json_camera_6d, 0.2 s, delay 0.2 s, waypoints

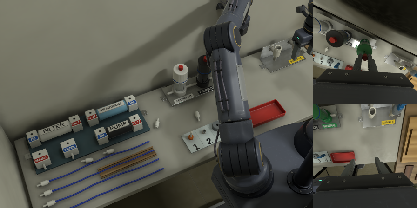R 543 -187 1456, 0 60 80, 91 -33 25, 60. L 296 -236 1531, 1 60 80, 72 -56 42, 17. Base. Camera 1281, 0 -60 -80
{"right": {"position": [0.543, -0.187, 1.456], "rotation": [-0.416, -0.725, 0.549, 0.909, -0.333, 0.249], "gripper": 0.060}, "left": {"position": [0.296, -0.236, 1.531], "rotation": [-0.699, -0.570, 0.432, 0.715, -0.561, 0.417], "gripper": 0.017}, "base": [0.000, 0.000, 0.000]}

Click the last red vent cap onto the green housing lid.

{"right": {"position": [0.543, -0.187, 1.457], "rotation": [-0.416, -0.725, 0.549, 0.909, -0.334, 0.249], "gripper": 0.060}, "left": {"position": [0.294, -0.236, 1.531], "rotation": [-0.699, -0.571, 0.430, 0.715, -0.563, 0.415], "gripper": 0.000}, "base": [0.000, 0.000, 0.000]}
